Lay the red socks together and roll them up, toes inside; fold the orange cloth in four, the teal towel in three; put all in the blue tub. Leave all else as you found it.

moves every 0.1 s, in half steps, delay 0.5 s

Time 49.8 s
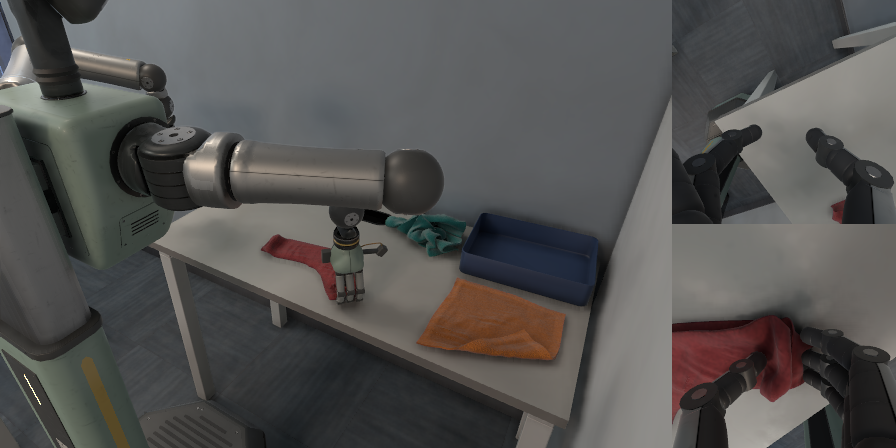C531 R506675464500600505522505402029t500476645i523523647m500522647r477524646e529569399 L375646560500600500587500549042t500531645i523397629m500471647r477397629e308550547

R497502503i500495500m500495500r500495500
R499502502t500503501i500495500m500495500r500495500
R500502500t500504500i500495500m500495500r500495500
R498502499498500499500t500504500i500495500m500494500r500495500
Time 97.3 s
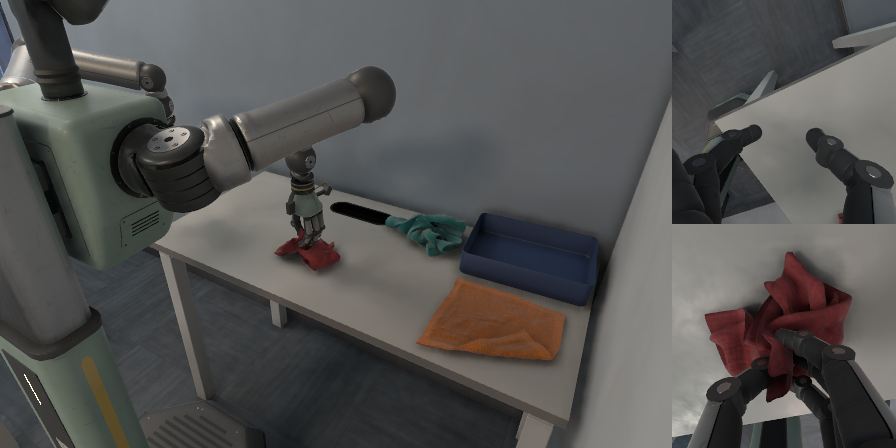C531 R481661502501600501577500436002t500493646i523501646m500513649r477498644e517552450 L375646561500600500587500549042t500531645i523397629m500471647r477397629e308550547

hold
R500498497
hold
R503502497
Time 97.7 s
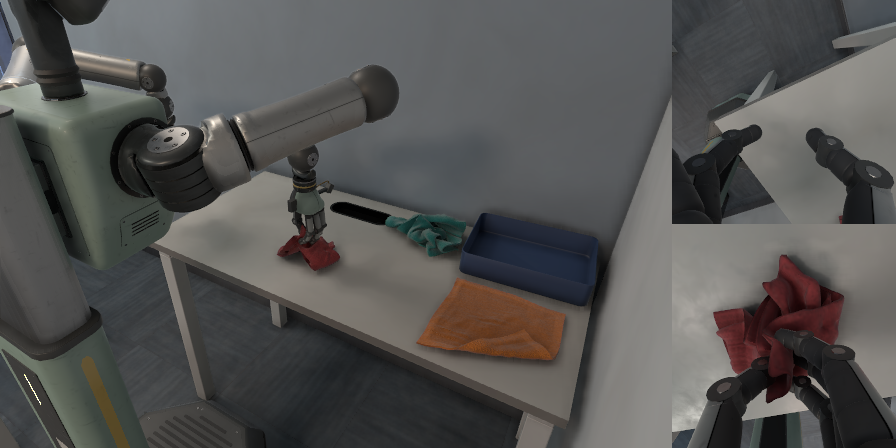C531 R481661502500600500577500436002t500493646i523501646m500513649r477498644e518551450 L375646561500600500587500549042t500531645i523397629m500471647r477397629e308550547

R510514490
R520526485
R524534483
R523538485
R519538487
R513530490t500517491i500494497m500486494r500499500
R508516494t500506495i500503499m500494496r500508502
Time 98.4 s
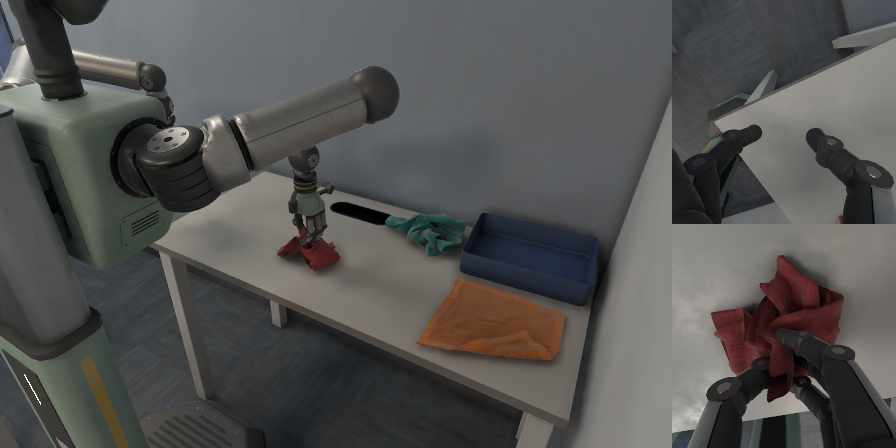C531 R482663501500600500577500436002t500493646i523501646m500513649r477498644e519553448 L375646561500600500587500549042t500531645i523397629m500471647r477397629e308550547

Rt500487499i500519501m500507498r500517503e504512495
Rt500477500i500525501m500515498r500531503
Rt500473501i500522501m500517499r500528502
Rt500475500i500517500m500512500r500525500
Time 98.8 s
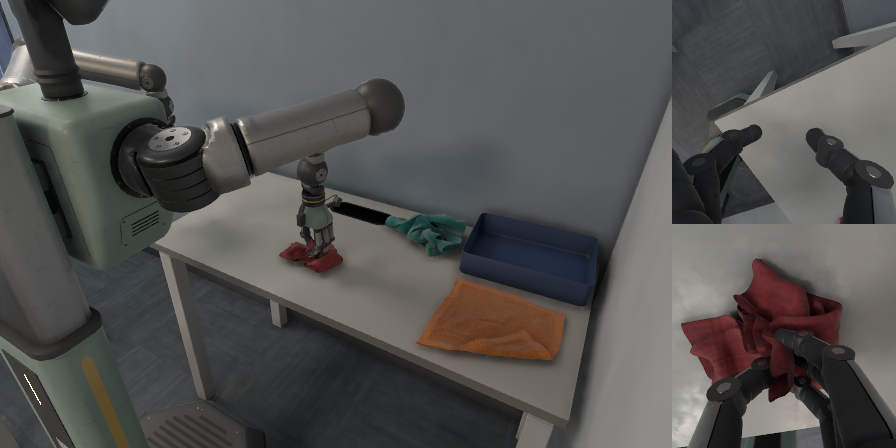C531 R487672498500600500577500436002t500494646i523501646m500514649r477497643e520558447 L375646561500600500587500549042t500531645i523397629m500471647r477397629e308550547

Rt500481499i500509500m500507500r500517499
Rt500487499i500506500m500504500r500507500
Rt500493499m500503500r500498500
R500498497t500504501i500501500r500495501
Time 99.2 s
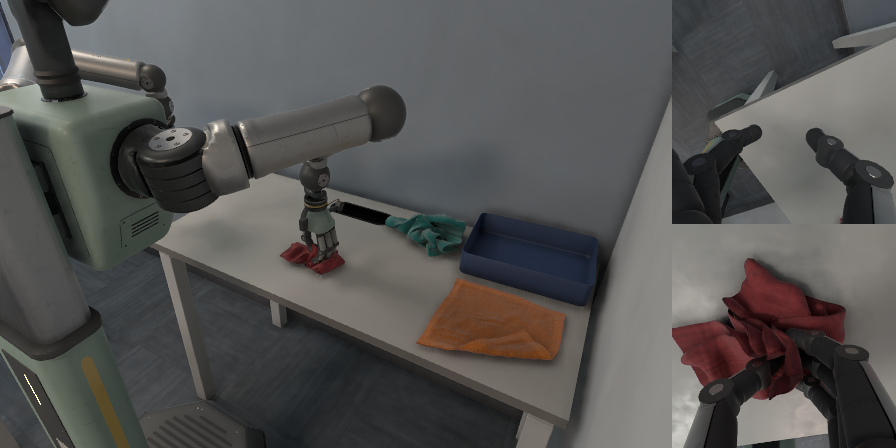C531 R487673498500600500577500436029t500478645i523521647m500525647r477522647e521559446 L375646561500600500587500549042t500531645i523397629m500471647r477397629e308551547

R501498496t500508501
Rr500497500
R503498497t500505500m500499500
hold
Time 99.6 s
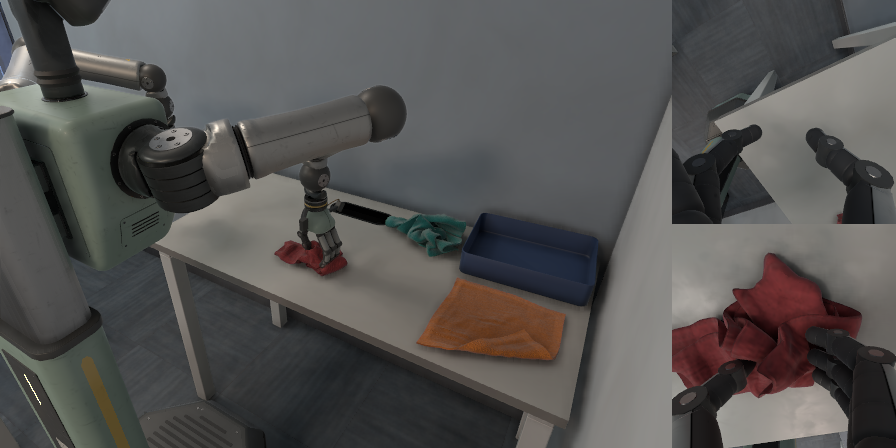C531 R487673498500600500577500436053t500461644i523530647m500531647r477536646e521559446 L375646561500600500587500549042t500531645i523397629m500471647r477397629e308551547

R501496498
R500488497m500499500
R498474499m500499500
R497458500
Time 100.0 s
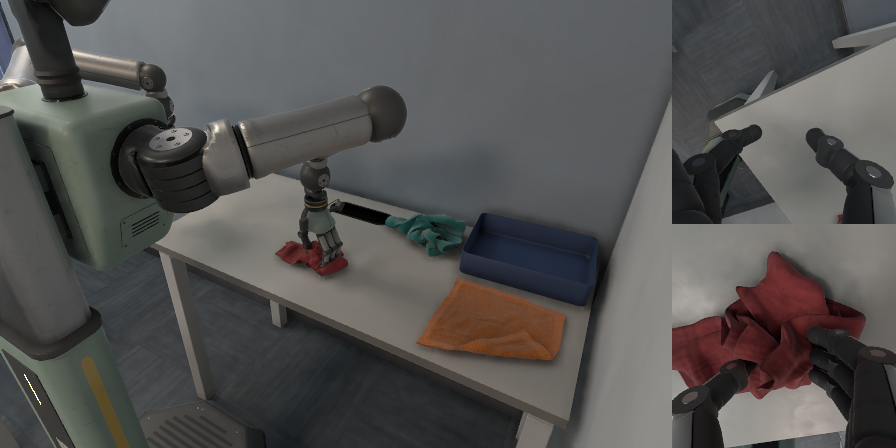C531 R488672498500600500577500436047t500467645i523530647m500532647r477531647e521559445 L375646561500600500587500549042t500531645i523397629m500471647r477397629e308551547

R489452504500496500500m500499500
R470458517500488500500
R451470532500480500500
R430482544500470500500
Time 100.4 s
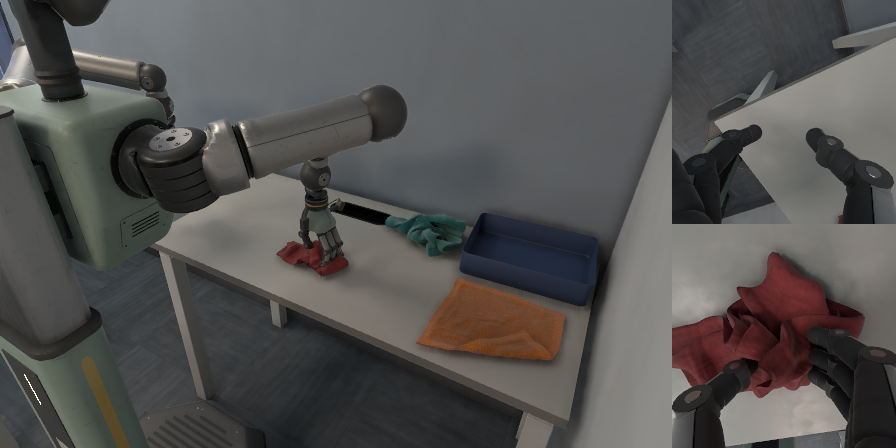C531 R488671498500600500577500436046t500468645i523530647m500531647r477531646e521558445 L375646561500600500587500549042t500531645i523397629m500471647r477397629e308551547

R424492549500466500500e456492575
R436496540500472500500e457490565
R456496529500480500500e469496544
R478498511
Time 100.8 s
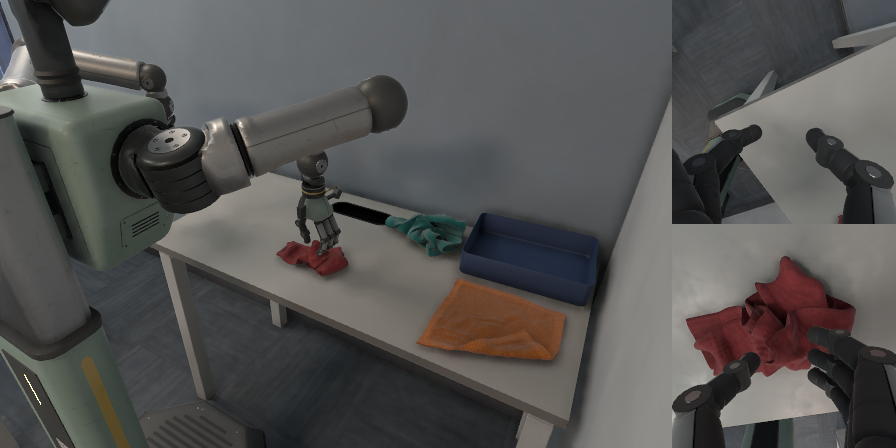C531 R483662500500600500580500440045t500468645i523530647m500530647r477530646e519553448 L375646560500600500587500549042t500531645i523397629m500471647r477397629e308551547

hold
hold
hold
hold
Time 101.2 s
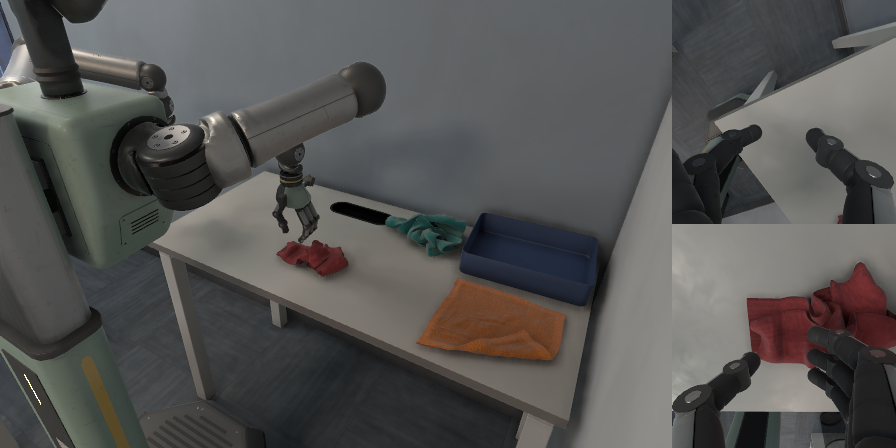C531 R469660510501600500591499459045t500468645i523530647m500530647r477530646e510551461 L375646561500600500587500549042t500531645i523397629m500471647r477397629e308550547

R500502500m500501500
R499514502500508497500t500496500i500504500m500504500r500504500
R496530505498516493500m500505500
R498538506496518492500i500504500r500504500
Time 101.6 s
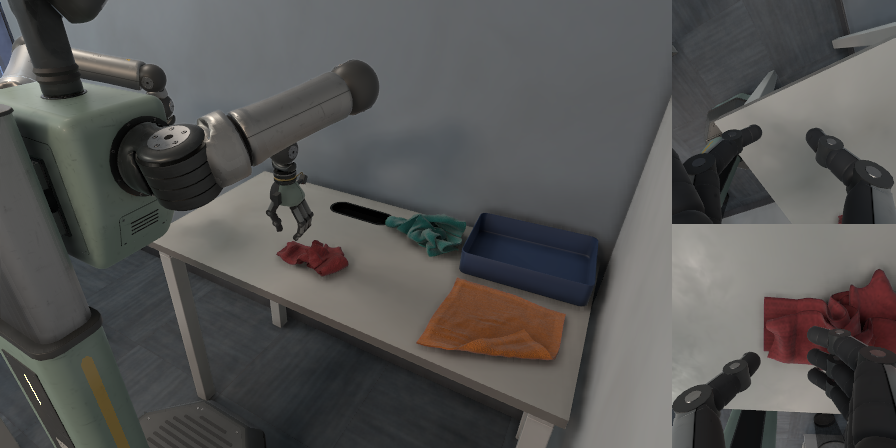C531 R467660511500600500592500461045t500468645i523530647m500530647r477530646e510551462 L375646561500600500587500549042t500531645i523397629m500471647r477397629e308550547

R496540505496514492500m500502500
R499536502498510496500
R500530500500506497500
R500528497
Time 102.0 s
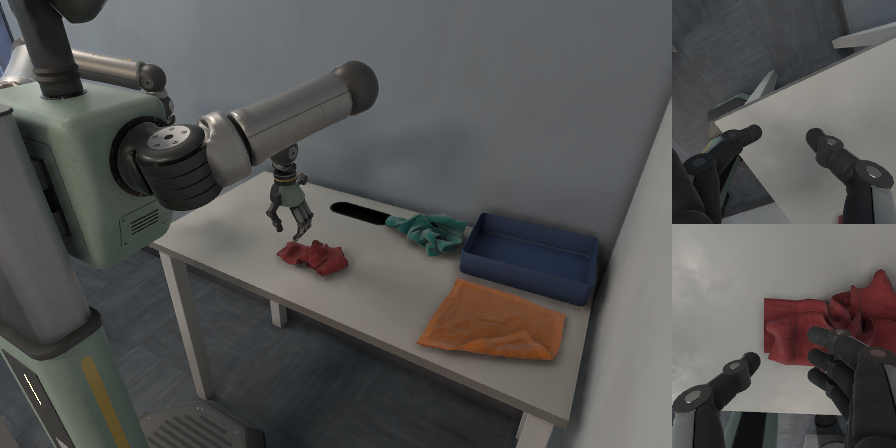C531 R467663511502600499591498458048t500467645i523532647m500532647r477532646e508554465 L375646561500600500587500549042t500531645i523397629m500471647r477397629e308550547

R500526497
R501514498
hold
hold
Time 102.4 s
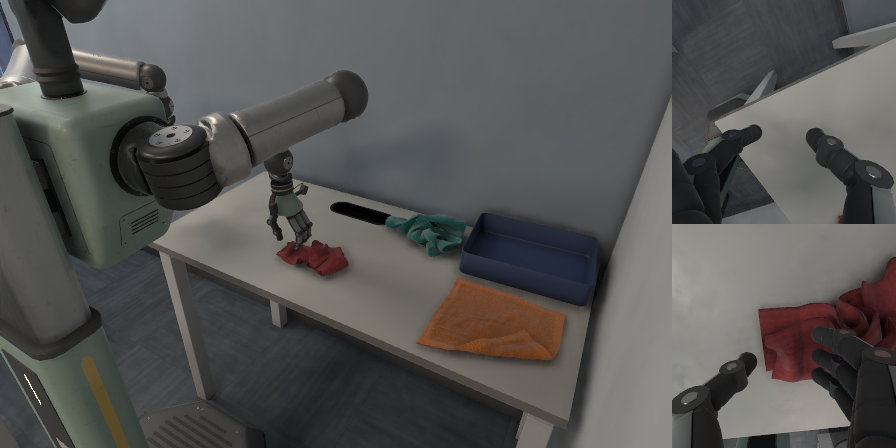C531 R467671512506600497586493449052t500464645i523535647m500535647r477534646e505559469 L375646561500600500587500549042t500531645i523397629m500471647r477397629e308550547

hold
hold
Rt500503500i500497500m500497500r500497500
R503500497t500505500i500495500m500495500r500495500
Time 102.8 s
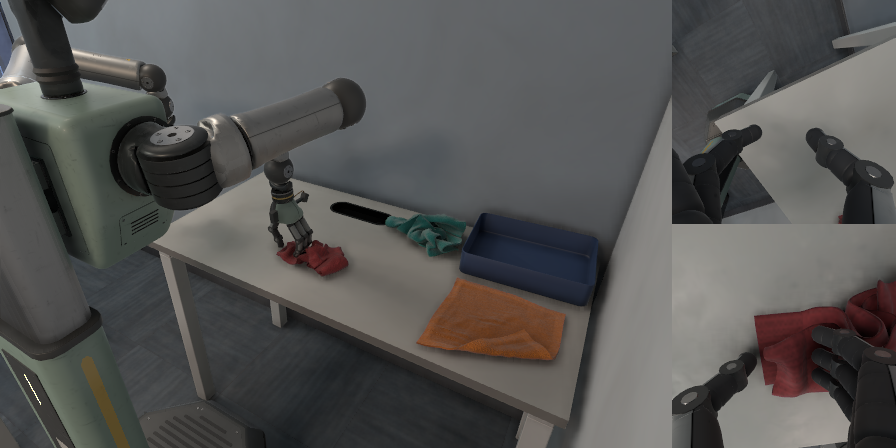C531 R467675513507600497586493449053t500464645i523535647m500535647r477535646e504562470 L375646561500600500587500549042t500531645i523397629m500471647r477397629e308550547

R504500495i500495500
Rt500505500i500495500m500495500r500495500
R504500495498500499500t500505500i500495500m500495500r500495500
R504500495t500505500i500495500m500495500r500495500
R504500495t500505500i500495500m500495500r500495500
R505500494t500505500i500495500m500495500r500495500
R505500494498500499500t500505500i500495500m500495500r500495500
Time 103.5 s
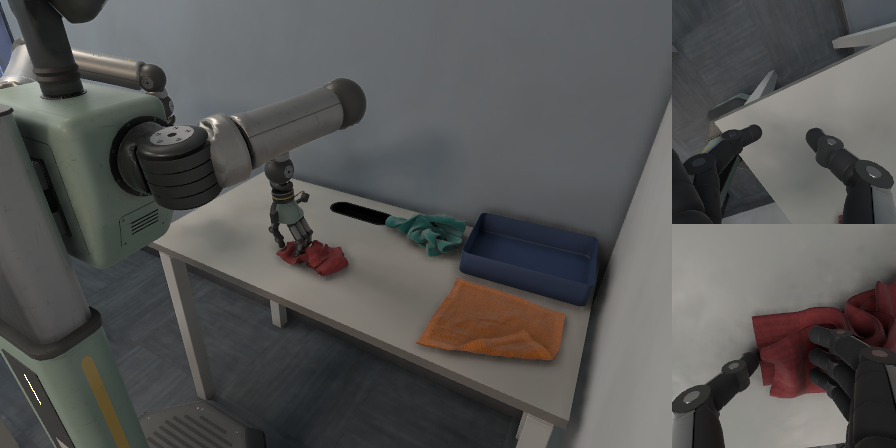C531 R467675512507600497586493449044t500468645i523530647m500530647r477530647e504562470 L375646561500600500587500549042t500531645i523397629m500471647r477397629e308550547

R505500494t500505500i500495500m500495500r500495500
R505500494500500497500t500505500i500495500m500495500r500495500
R507500495t500505500i500495500m500495500r500495500
R504500495t500505500i500495500m500495500r500495500
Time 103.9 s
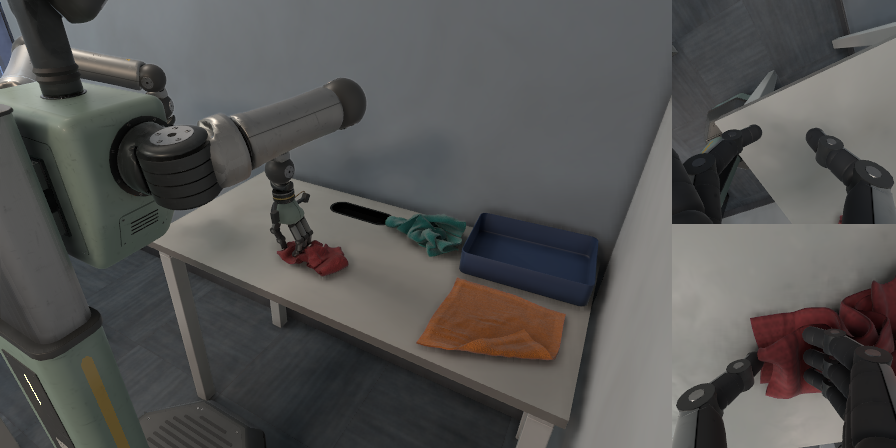C531 R468675512507600496586492449033t500473645i523524647m500524647r477524646e505561470 L375646561500600500587500549042t500531645i523397629m500471647r477397629e308550547

R504500495t500505500i500495500m500495500r500495500
R504500495498500499500t500505500i500494500m500495500r500495500
R504500495t500505500i500494500m500495500r500495500
R503500497t500505500i500494500m500495500r500495500
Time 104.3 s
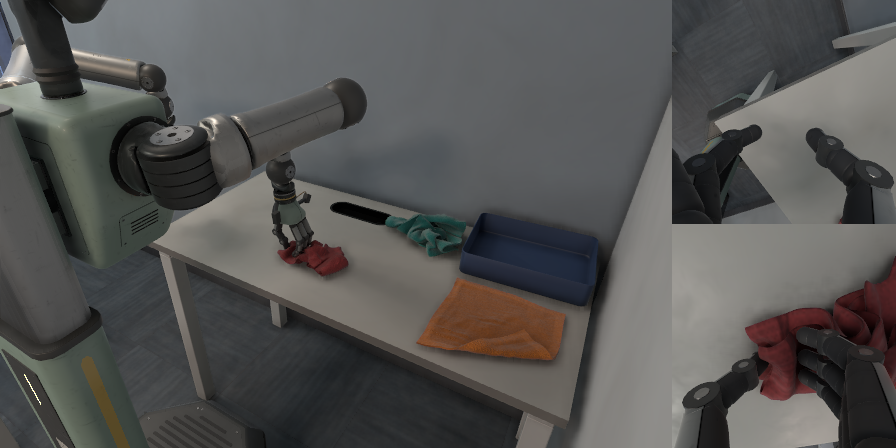C531 R469675511509600495586490449024t500478645i523519647m500520647r477519646e504561470 L375646561500600500587500549042t500531645i523397629m500471647r477397629e308550547

R504502495t500505500i500494500m500495500r500495500
Rt500505500i500494500m500494500r500495500
R503502497t500506500i500494500m500494500r500495500
Rt500506500i500493500m500493500r500495500
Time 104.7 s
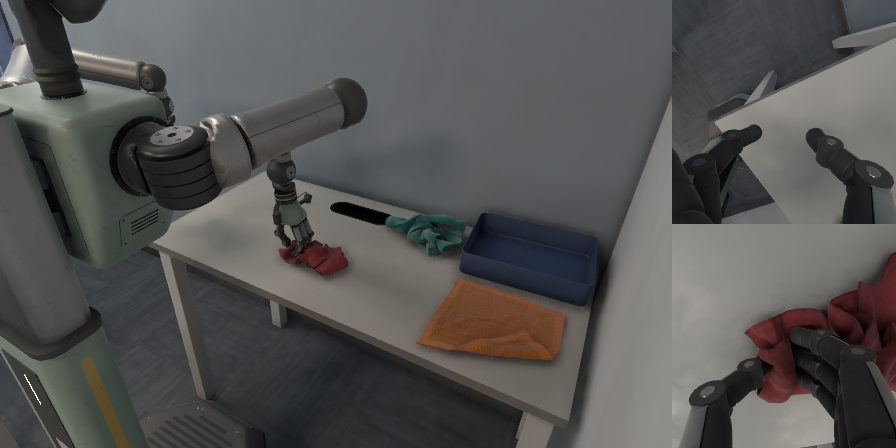C531 R470675511509599495585489449014t500483645i523514647m500514647r477514647e504561470 L375646561500600500587500549042t500531645i523397629m500471647r477397629e308550547

R503500497t500507499i500493499m500492499r500494500
R508482494503498500500t500502499m500497499r500494500
R519460490506498502500m500498498r500493499
R530436486507500504500t500511496i500495498m500491497r500496498
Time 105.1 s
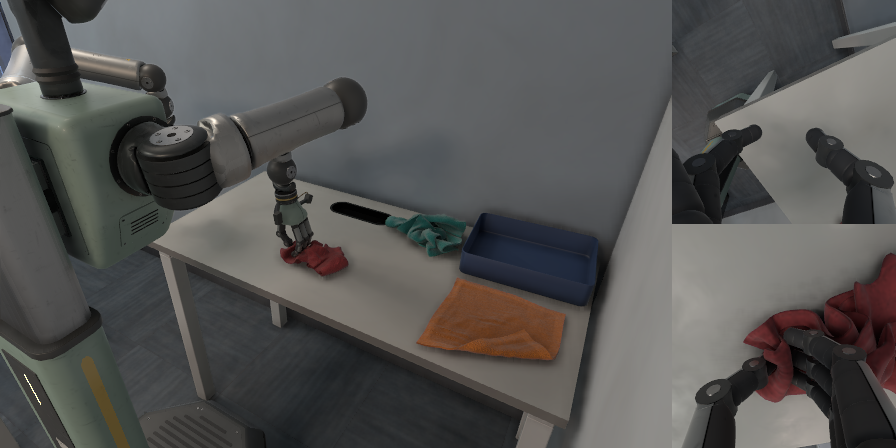C531 R470675510510599495585489449006t500487645i523508647m500511647r477509647e505561469 L375646561500600500587500549042t500531645i523397629m500471647r477397629e308550547

R535418482509500505500t500518492i500492496m500487495r500494496e538448438
R537412484511500506500t500523488i500490495m500485494r500493495e537446430
R537414484511500506500m500484493e531448427
R530432486507500504500t500519490e521462442
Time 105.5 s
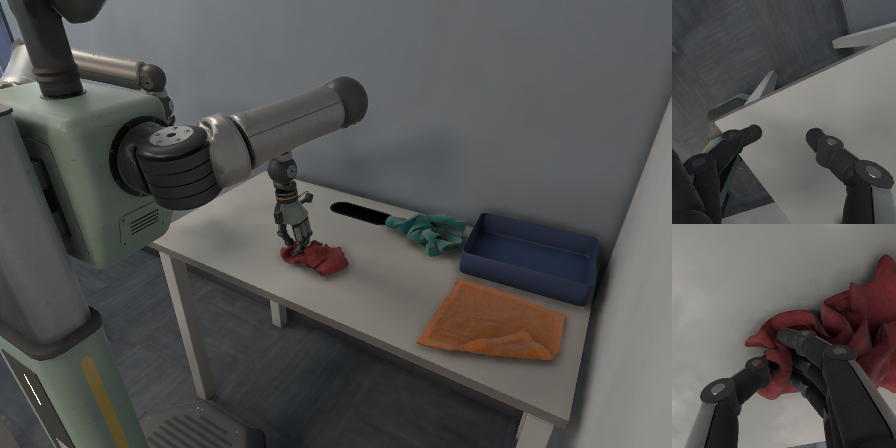C531 R472673510510599496586490450004t500487646i523502647m500509648r477504647e507558466 L375646561500600500587500549042t500531645i523397629m500471647r477397629e308550547

R522450489506500502500e513476459
R511472496e508494481
Rr500499500e503500497
hold
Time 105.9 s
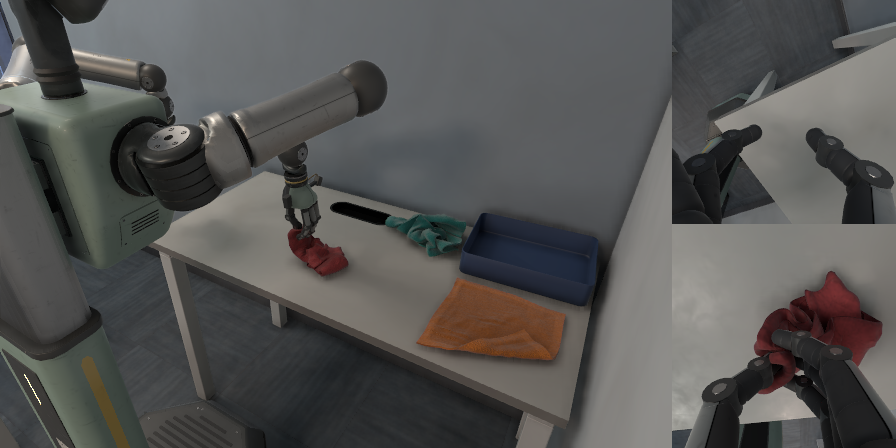C531 R480653507505600504586498449000t500493644i523494643m500511649r477497643e516547451 L375646561500600500587500549042t500531645i523397629m500471647r477397629e308550547

R500500497
hold
hold
hold
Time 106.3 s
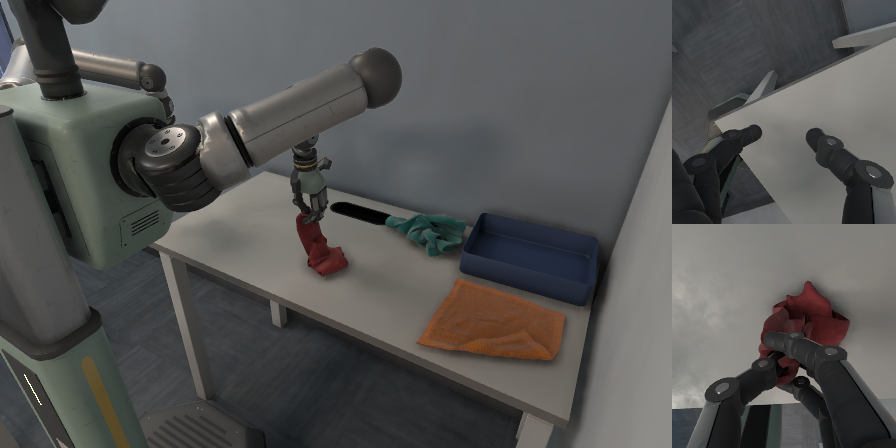C531 R483646506504600507586500449000t500496643i523492642m500513650r477496642e518544445 L375646561500600500587500549042t500531645i523397629m500471647r477397629e308550547

hold
hold
hold
hold
hold
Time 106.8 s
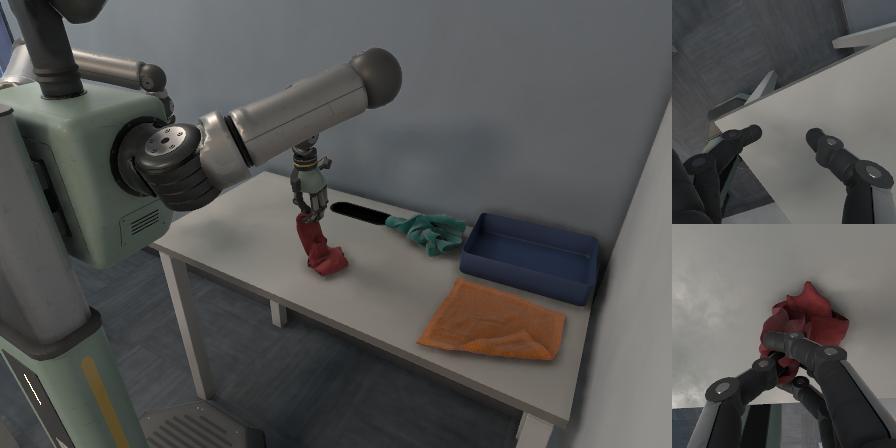C531 R483647506504600506586500449000t500496643i523492642m500513650r477496643e518543445 L375646561500600500587500549042t500531645i523397629m500471647r477397629e308550547

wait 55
R509478495501502498500
R519454492503502497500
R530430491505504494500
R537414489506504492500
R540408489506504492500e494444451
R543404489508506491500e485432449
R541406487508506491500e485444452
R543406486508506491500e482446452
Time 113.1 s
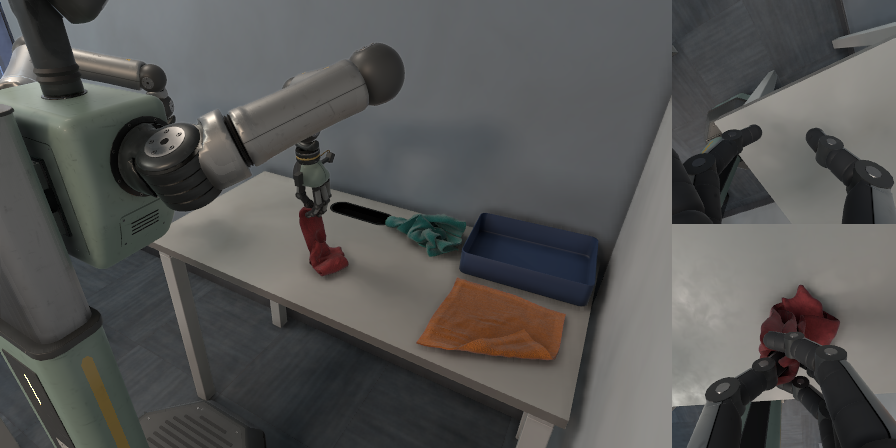C531 R489636505508599509585498447000t500496643i523492642m500513650r477496643e519539440 L375646561500600500587500549042t500531645i523397629m500471647r477397629e308550547

R551412485506506492500e484456450
R558416483508506491500e489472450
R567428478508508491500e495484449
R576436474508510491500e491478448
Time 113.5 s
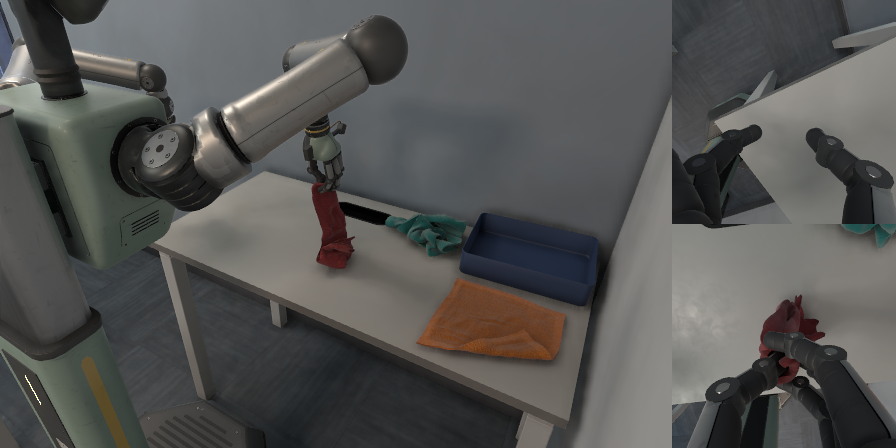C531 R497618503514598514583497444000t500496643i523492642m500513650r477496643e517527428 L375646561500600500587500549042t500531645i523397629m500471647r477397629e308550547

R581442471508510491500e493484448
R581448471508508491500e500498453
R584450470510510490500e503508456
R587450470510510490500e505510460
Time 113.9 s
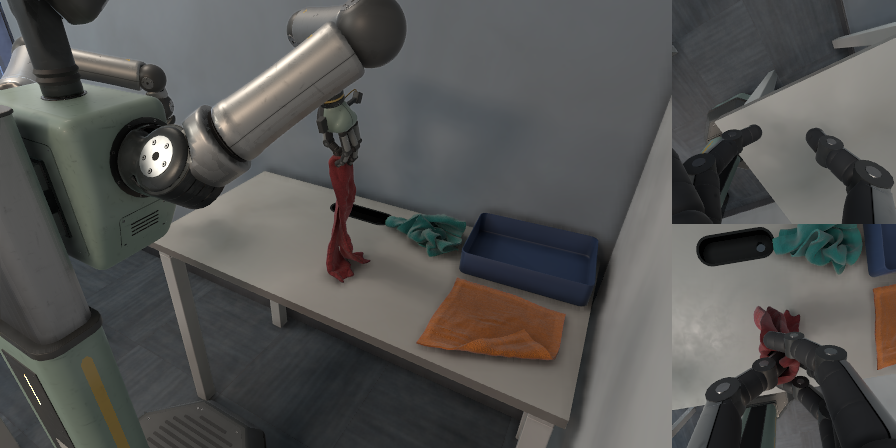C531 R510600500520596519580495440000t500496643i523492642m500513650r477496643e515520416 L375646561500600500587500549042t500531645i523397629m500471647r477397629e308550547

R585450469509510492500e504510467
R581452471508510491500e506514474
R563462477506508492500
R544472484505506494500
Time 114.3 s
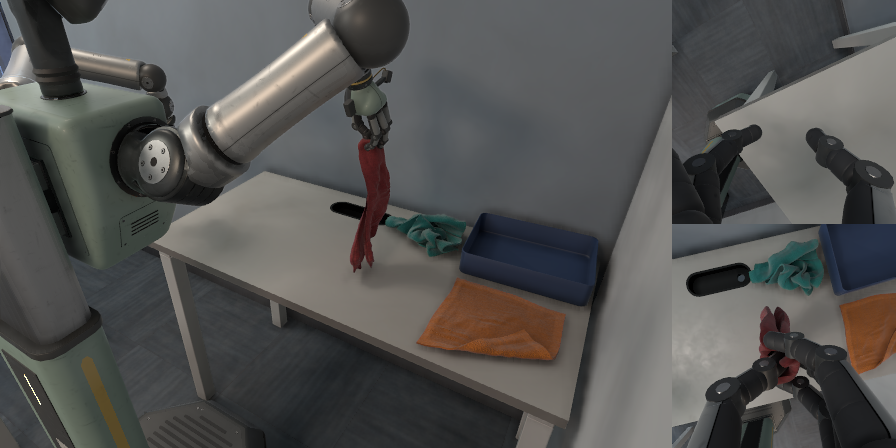C531 R530587494529593524574494433000t500496643i523492642m500513650r477495643e514519404 L375646561500600500587500549042t500531645i523397629m500471647r477397629e308550547

R523484491
hold
R498498499501500498500
hold
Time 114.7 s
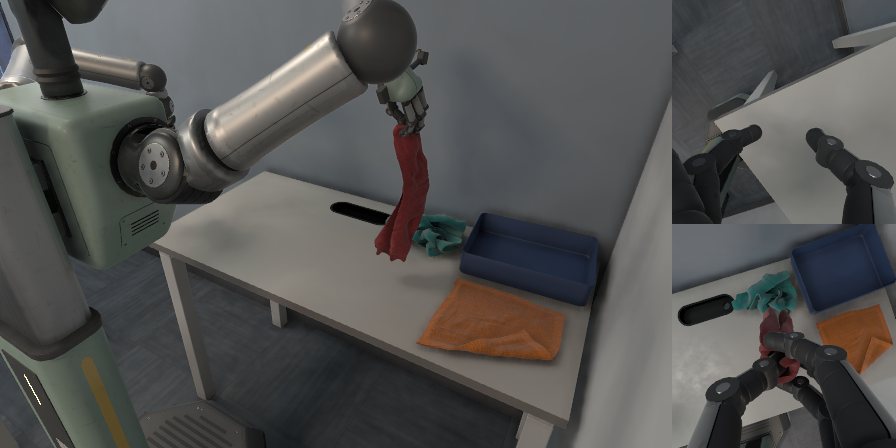C531 R547578489535590527569495428000t500496643i523492642m500513650r477495643e516522397 L375646560500600500587500549042t500531645i523397629m500471647r477397629e308550547

hold
hold
hold
R496498499
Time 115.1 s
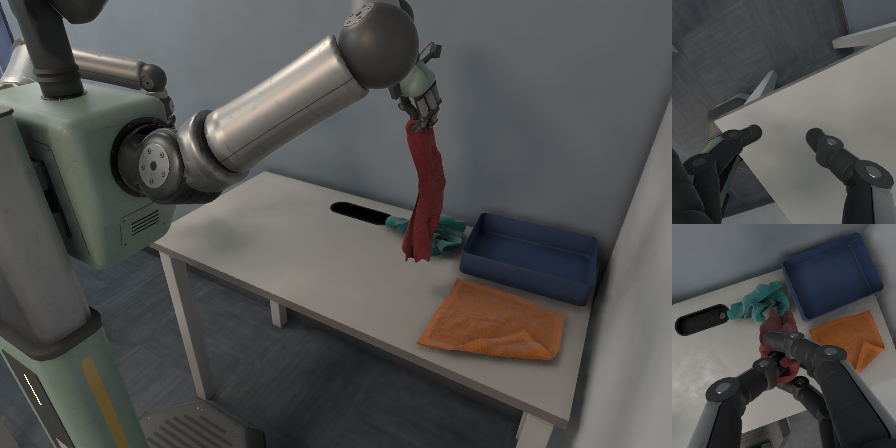C531 R549577488536589528569494428000t500496643i523492642m500513650r477495643e516523396 L375646561500600500587500549042t500531645i523397629m500471647r477397629e308550547

hold
hold
hold
hold
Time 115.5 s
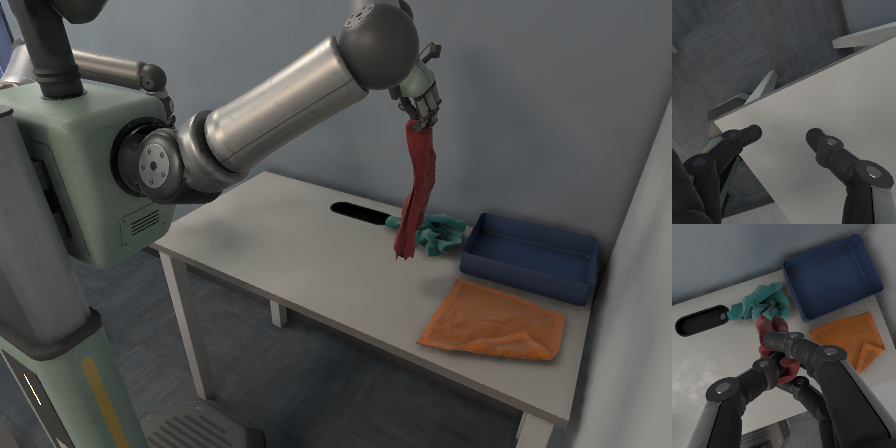C531 R549577488536589528569494428000t500496643i523492642m500513650r477495643e516523396 L375646561500600500587500549042t500531645i523397629m500471647r477397629e308550547

hold
hold
hold
hold
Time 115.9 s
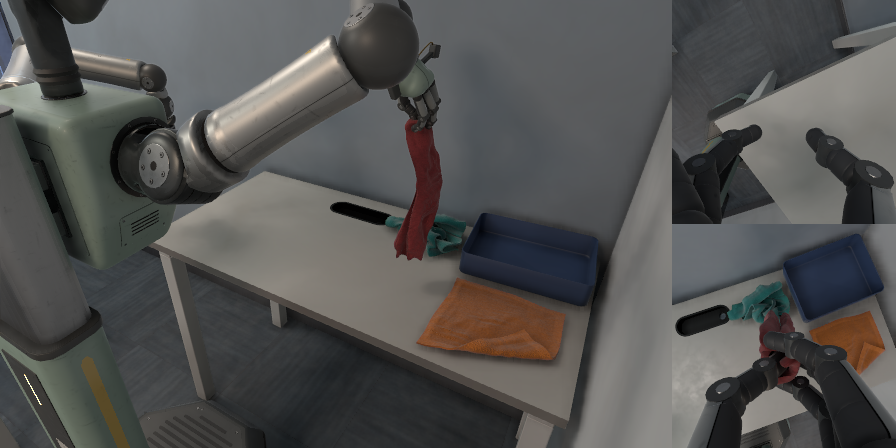C531 R549577489536589528569494428000t500496643i523492642m500513650r477495643e516523396 L375646561500600500587500549042t500531645i523397629m500471647r477397629e308550547

hold
hold
hold
hold
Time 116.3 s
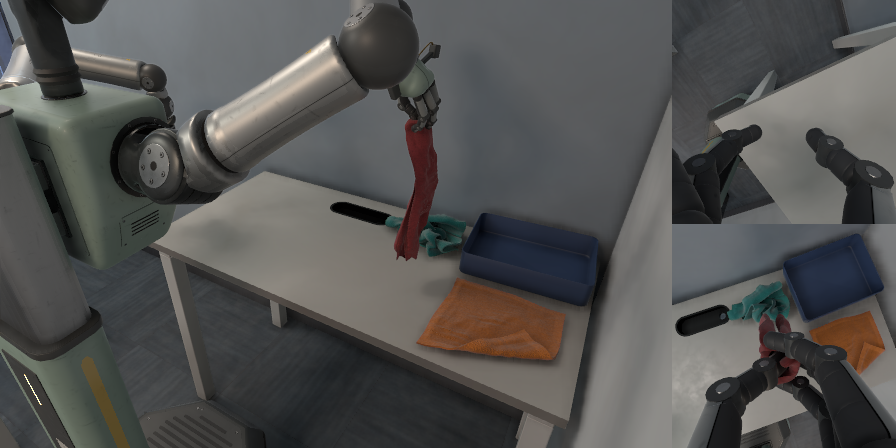C531 R549577489536589528569494428000t500496643i523492642m500513650r477495643e516523396 L375646561500600500587500549042t500531645i523397629m500471647r477397629e308550547

hold
hold
hold
hold
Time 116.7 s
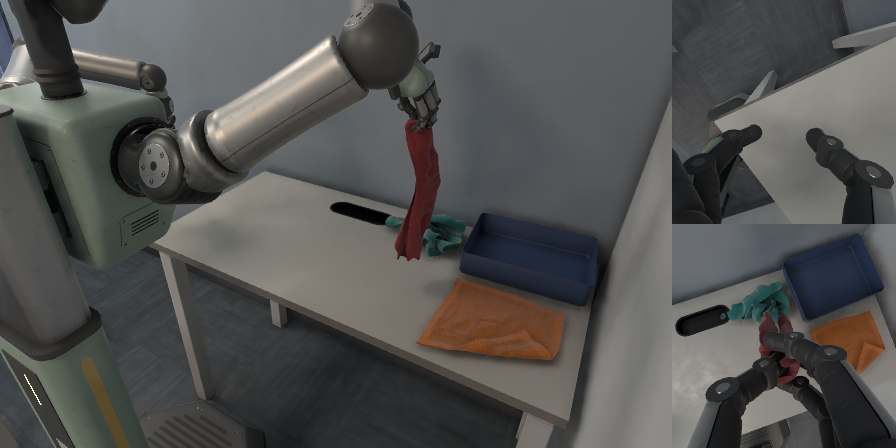C531 R549577489536589528569494428000t500496643i523492642m500513650r477495643e516523396 L375646561500600500587500549042t500531645i523397629m500471647r477397629e308550547

hold
hold
hold
hold
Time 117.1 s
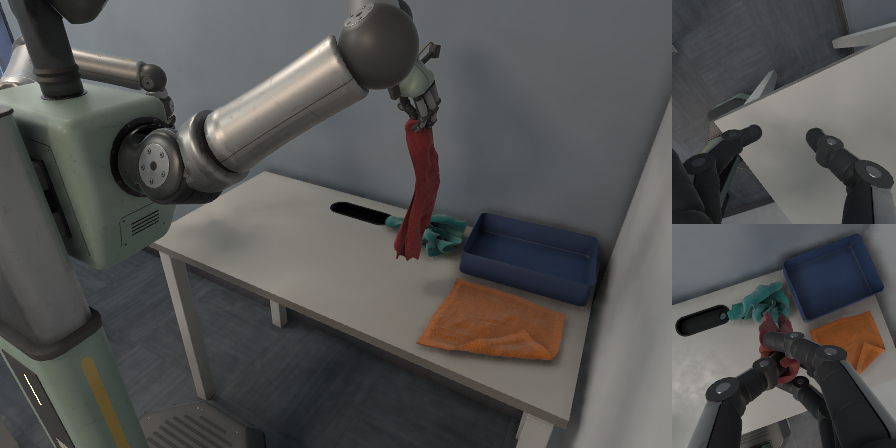C531 R549577489536589528569494428000t500496643i523492642m500513650r477495643e516523396 L375646561500600500587500549042t500531645i523397629m500471647r477397629e308550547

hold
hold
hold
hold
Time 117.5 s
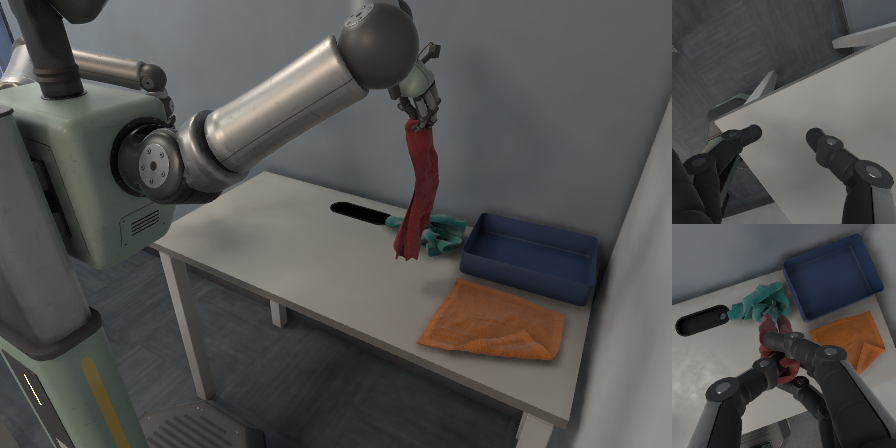C531 R549577489536589528569494428000t500496643i523492642m500513650r477495643e516523396 L375646561500600500587500549042t500531645i523397629m500471647r477397629e308550547

hold
hold
hold
hold
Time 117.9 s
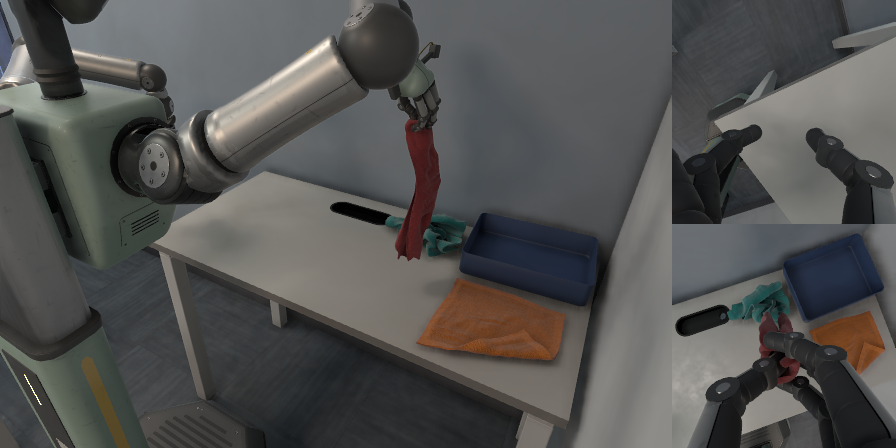C531 R549577489536589528569494428000t500496643i523492642m500513650r477495643e516523396 L375646561500600500587500549042t500531645i523397629m500471647r477397629e308550547

R489516504496500502500
R478538511495500503500
R473552517493500505500
R468554520491500505500
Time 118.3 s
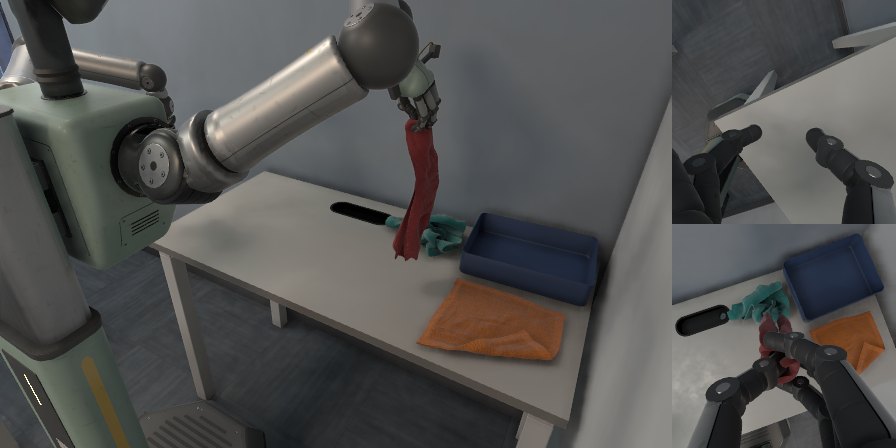C531 R549577489536589528569494428000t500496643i523492642m500513650r477495643e516523396 L375646561500600500587500549042t500531645i523397629m500471647r477397629e308550547

R463556524491498505500
R457552527492498504500
R454548527493496502500
R453544529493496502500e494492552
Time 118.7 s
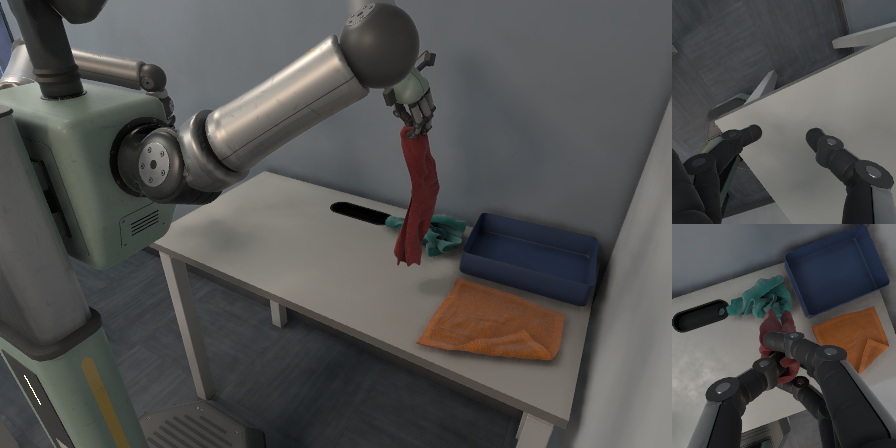C531 R544586491534591524569493428000t500496643i523492642m500513650r477495643e517523400 L375646561500600500587500549042t500531645i523397629m500471647r477397629e308550547

R453544532493496502500e493492556
R453544532493494502500e494498557
R451546532495494503500e494502557
R452546530493494505500
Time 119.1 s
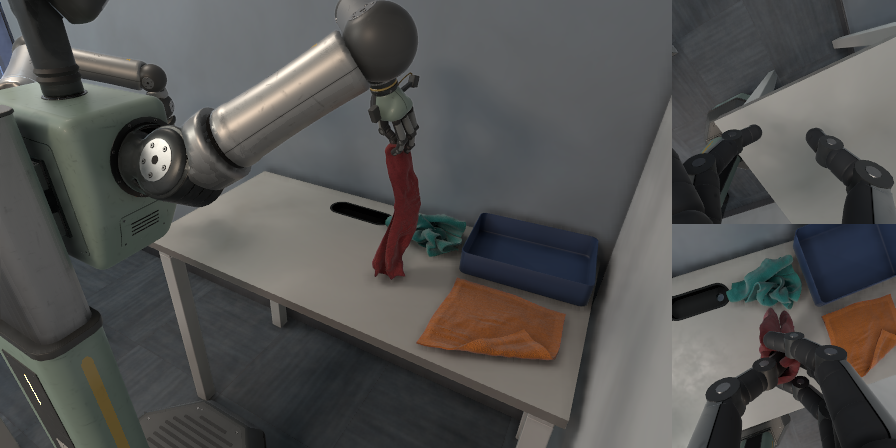C531 R535597497531593518571490430000t500496643i523492642m500513650r477495643e517523410 L375646561500600500587500549042t500531645i523397629m500471647r477397629e308550547

R452546530492492504500
R448550532490490502500
R446550531492490504500
R446552531492490504500
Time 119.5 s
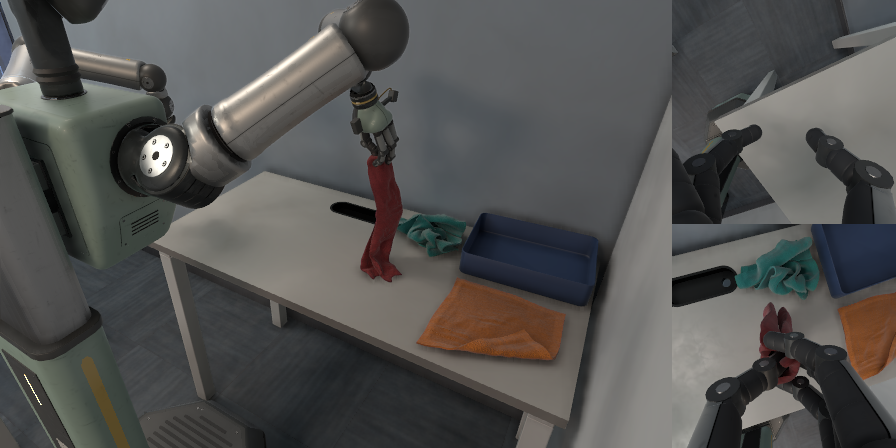C531 R525608504529595514573488433000t500496643i523492642m500513650r477495643e515522421 L375646561500600500587500549042t500531645i523397629m500471647r477397629e308550547

R447552529492490504500
R447550529492488504500
R446552528490488502500
R444552527490488502500e470520568
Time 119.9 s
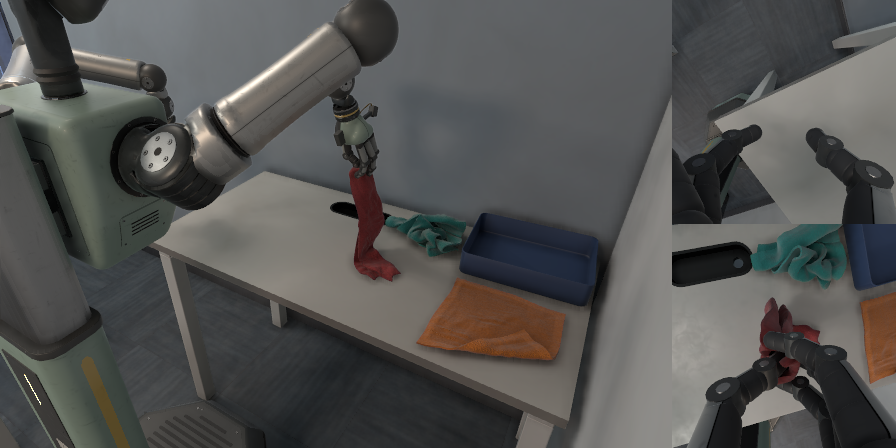C531 R515617510526596510578485439000t500496643i523492642m500513650r477495643e513524435 L375646561500600500587500549042t500531645i523397629m500471647r477397629e308550547

R440552526492486504500
R441552524492484504500
R440552523492482504500
R438552522493482502500
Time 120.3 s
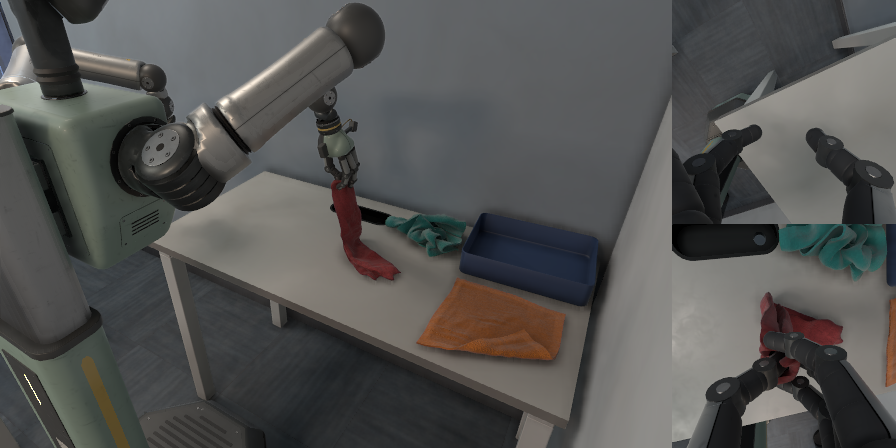C531 R503629517524597505583482446000t500496643i523492642m500513650r477495643e508528449 L375646561500600500587500549042t500531645i523397629m500471647r477397629e308550547

R437552521495482503500
R438550519493482505500
R448542517495484503500
R461532512496488502500
